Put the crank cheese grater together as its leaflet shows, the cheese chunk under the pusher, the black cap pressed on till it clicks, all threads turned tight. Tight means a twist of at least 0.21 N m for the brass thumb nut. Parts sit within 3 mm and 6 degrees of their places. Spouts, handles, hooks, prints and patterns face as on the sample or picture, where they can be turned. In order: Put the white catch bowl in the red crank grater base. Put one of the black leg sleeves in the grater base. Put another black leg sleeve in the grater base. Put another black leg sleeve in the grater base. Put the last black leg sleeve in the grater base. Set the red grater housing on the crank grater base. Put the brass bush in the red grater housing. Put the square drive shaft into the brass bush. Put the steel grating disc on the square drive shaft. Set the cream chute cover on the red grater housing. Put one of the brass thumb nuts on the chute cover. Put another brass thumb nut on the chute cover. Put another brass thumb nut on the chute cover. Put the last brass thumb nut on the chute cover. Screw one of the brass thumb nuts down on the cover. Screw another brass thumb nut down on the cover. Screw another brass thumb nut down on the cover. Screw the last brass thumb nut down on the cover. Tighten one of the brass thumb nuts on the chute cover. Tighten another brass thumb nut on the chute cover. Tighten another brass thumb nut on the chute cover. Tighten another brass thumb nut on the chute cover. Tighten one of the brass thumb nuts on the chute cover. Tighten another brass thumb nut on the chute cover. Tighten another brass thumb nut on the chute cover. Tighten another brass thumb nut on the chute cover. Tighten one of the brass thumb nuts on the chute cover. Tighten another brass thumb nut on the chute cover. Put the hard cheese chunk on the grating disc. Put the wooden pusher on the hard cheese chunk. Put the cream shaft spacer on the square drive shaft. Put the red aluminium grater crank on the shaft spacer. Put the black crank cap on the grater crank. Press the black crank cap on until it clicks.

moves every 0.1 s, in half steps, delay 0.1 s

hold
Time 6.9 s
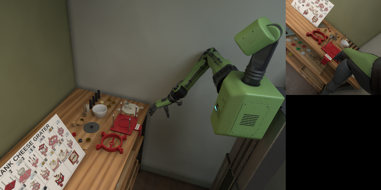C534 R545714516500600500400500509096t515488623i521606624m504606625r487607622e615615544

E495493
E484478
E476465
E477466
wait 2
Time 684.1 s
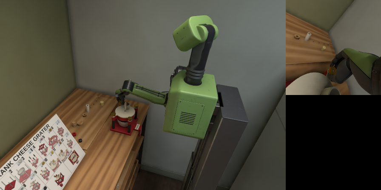C534 R479710541510599510449497586022t509529624i524565625m506566624r490540564e559680512

R502496501494530515500t513530489r500500497
R502496501493530517500i497483494m500489496
R502496501493530520500t516529489r500500497
R502496501495528521500t517529489i497483494
R500496500496526522500t519529489i496483494r500501497
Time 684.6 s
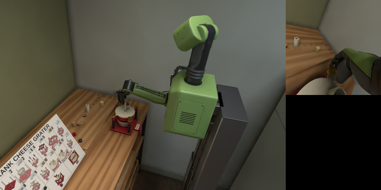C534 R479710542496600502475497597017t505532623i525563625m506564623r490541560e560680512

R500496500497526525500
R502498501497524528500t520528488i496482493r500501498
R500498500497520528500
R500498500499512519500t521528488r500501498
hold
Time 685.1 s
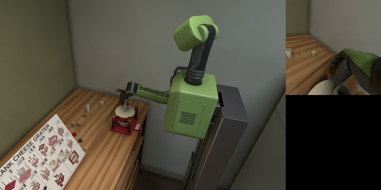C534 R480710542475597502495497600016t506533622i525564625m506564624r490542557e565679513

R494498501t522527488i496480492m500489496r500501499
hold
Rt513521493i496484495m500493498
Rt506507499i498495499m500498500
Rt499499500i499501500m500502500
Rt500498500i500502500m500503500
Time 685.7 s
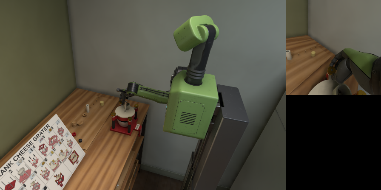C534 R480710542474597502496497600017t506532623i526566626m505564624r490543556e567678514

Rt501497500i500503500m500503500
Rt502496500i500504500m500503500
Rt507488501i499508499m500511500r500498504
Rt509487502i499506500m501510501r500499505
Rt509490501i499504500m501506501r500499505
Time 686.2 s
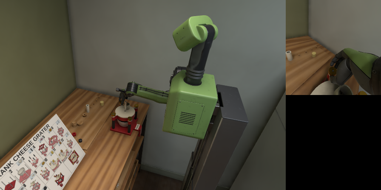C534 R479709542473596502496497600038t511521623i525573625m506575624r490541559e566678514

Rt507494501i499501500m501499501r500499506
Rt504498501r500499505
Rt500502500m500499500r500499504
Rt498503500
Rt498503500
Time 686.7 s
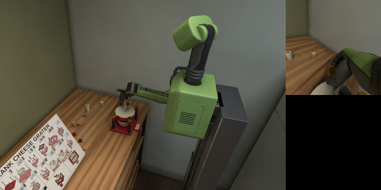C534 R479709542473596502496497600043t517517624i524574625m506575625r490540566e566678514

hold
R500500500500500497500t499503500i500498500m500498500
R497500500501492488500t500506499i500497500m500497500
R494500501504484478500t500513498i499494499m500494499r500500497
R494500501504480474500t499500500i499500500m500499500r500500501
R496500499503478475500i500502500m500501500r500500501
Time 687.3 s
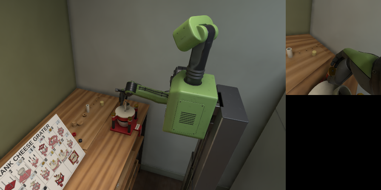C534 R479710542484599502488496599029t516526624i523570625m506571625r490540564e562679513

R496500499504474478500t499494501
R498500499505472479500t500497500
R498500499506472482500
R498502499507472483500
R497502498507470483500
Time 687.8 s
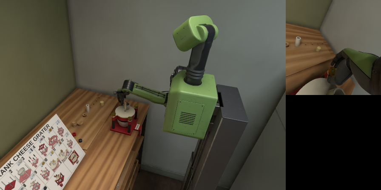C534 R478710542503600505464496593037t515521624i524573625m506573625r490540566e559680512

R498502499509470484500
R500502497508470486500
R501504498509470487500
R500504497509470487500
R501504498510472490500t498499501
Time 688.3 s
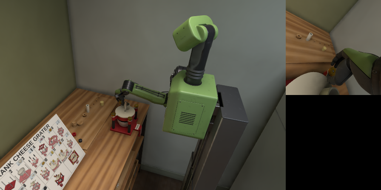C534 R478709541513598514441496581037t516521624i524573625m506573625r490540566e559680512

R501504498506482495500
hold
hold
R502504504
Rt500504500i500497500m500496500
Rt501506500i500496500
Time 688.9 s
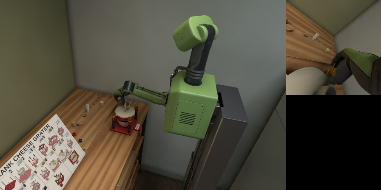C534 R478709541516597520431496572037t514521625i524573625m506572625r490540566e560680511

R504504505500500500500i500496500m500496500
Rt501507499i500496500m500496500
R502504504500502500500t501507499i500496500m500496500
Rt501505500i500496500m500501500
R500500500499502502500t501499500i500496500m500501500
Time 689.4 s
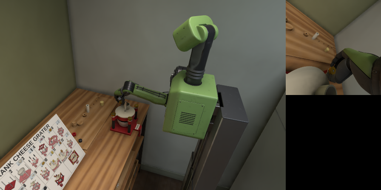C534 R479710541516597520431497572025t514527624i524567625m506567625r490540566e560680512

R500500503497512505500t501504499i500499500m500497499
R502500504493524510500t502517495i499493498m499491497r500500498
R502498504491530513500t503527490i498489496m499487495r500500497
R500498503491532513500t505530489i498487496m499486495r500500497
R500498503492532514500t508530488i498487496r500500497
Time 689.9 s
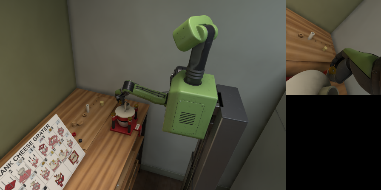C534 R479710541512598512444497583021t511529624i524565625m506565624r490540564e559680512

R502496504493530517500r500500497
R502496504493530517500t512529488r500500497
R500496503493530517500i497487495r500500497
R499496502494530518500t514528489i497486495m500490496r500501497
R499496502495528521500
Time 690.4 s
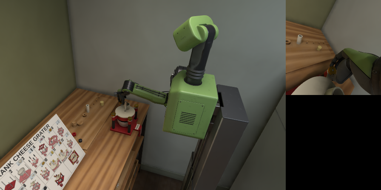C534 R479710542501600504467497594017t507531623i525564625m505563624r490540560e560680512

R499496502495528524500t517528489r500501498
R499496502497526525500
R497498500497522528500t521527489i496485495r500501499
R497498500497520528500
R494498501498512520500t523529488i496480493m500490496r500501499
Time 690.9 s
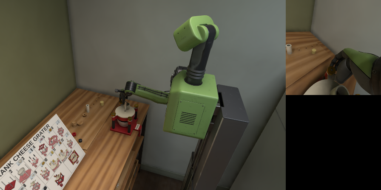C534 R480710542482598502490496599014t504534622i525564625m505561623r490542557e564679513

hold
Rt524527489i497478492m500494498r500501499
hold
R483496500t513521492i497483494m500499500
Rt506507498i498494498m501500500
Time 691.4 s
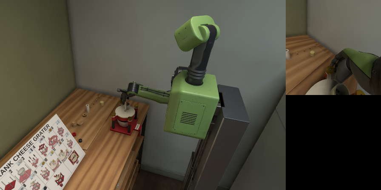C534 R481710542475597502497497600009t507536622i525565626m506554622r490543556e567678514

Rt500499500i500501500m500501500r500499500
Rt501498500i500502500m500502500
Rt502497500i500503500m500504500
R487498501t503496500i500504500m500505500
Rt508485502i500509500m500515502r500499505
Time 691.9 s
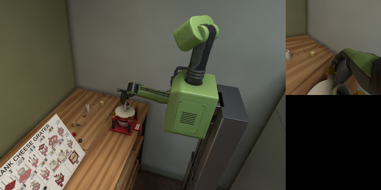C534 R480710542474597502497497600014t503534621i524568626m505558622r490542556e567678514

Rt510483503i500506500m501518503r500498506
Rt515481504i500503500m501516503r500498506
Rt518480505m501505502r500499506
Rt520479505m500499501
Rt523478504
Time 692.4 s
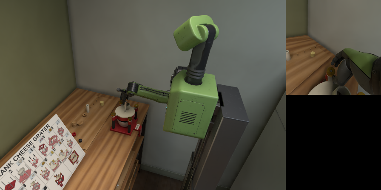C534 R480710543475597502496496600033t503528621i524575626m506577625r490540564e567678514

Rt522477503
Rt524476503
R486498492t525475502
R486496492499500502500t528477502i500498500m500498500
R485498494501494491500t529476502
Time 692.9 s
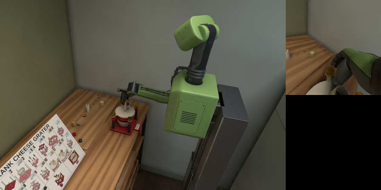C534 R481710543476597502495496600034t505526622i524575626m506575626r490540565e567678514

R485498494501488481500t529476501
R483498493503482478500t529476501
R483498493503478478500t528476500
R483498493504476481500t528476500
R484498491504476481500t527476499
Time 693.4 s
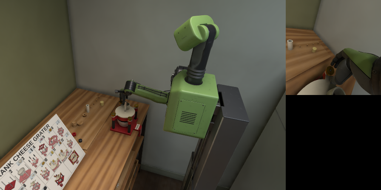C534 R481710543496600503476496597035t510523624i524573626m506573625r490540565e561679513

R488498489504474483500t526476499
R489498487506474485500t524477499
R489498487506472485500t524477499
R490500486508472486500t522477499
R493500485507472487500
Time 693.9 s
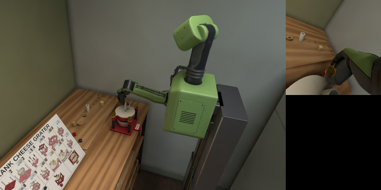C534 R480710544510599510451496587037t516521624i524573626m506573625r490540565e559679513

R496500485508472489500t520478499
R498502486508470489500t518478499
R500502486508472489500t516478499
R502502487506482492500t514478499
Rt513478500
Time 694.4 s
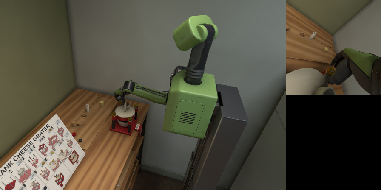C534 R479710543516597520432496573037t520521624i524573626m506573625r490540565e560680513

Rt511478500
R505504489t509478500
Rt502489501i500495500m500495500
R503506485498500499500t497499501i500494500
R503506482497500498500t496502500i500494500m500495500
Rt498503500i500494500m500495500
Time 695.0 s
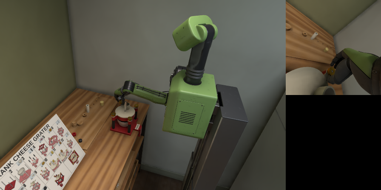C534 R478710542516597520431496572029t516525624i524568626m506569626r490540565e560680512

Rt500502500i500494500m500495500
R502502497t501502500i500498499m500499499
R502502497499502502500t501504500
R504502498497512505500m500500499
R503500500491524509500t501504500
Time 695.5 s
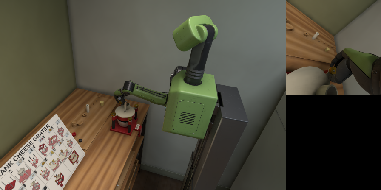C534 R479710541516597519432497573024t514529624i524566625m506569626r490540565e560680511

R502500501489530512500t502505500i499499500m500499500
R502500501491530513500i499499500
R503500502492530514500t505502500
R503500502491530516500t506512496i499493498m500493497r500500499
R503500502493530517500t508523492i498487496m500488495r500500497
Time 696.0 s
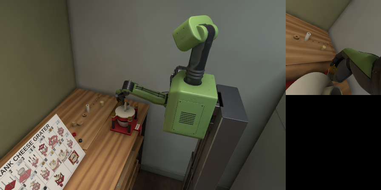C534 R479710541508599507454497589024t508530624i524569626m506570626r490540565e559680512

R500498503493530517500t510531488i497482495m499485494
R502496501494530518500t511528489i497483495r500500497
R502496501495528521500i497483495r500500497
R503496500495526524500t514527489
R504498501497526525500r500500497
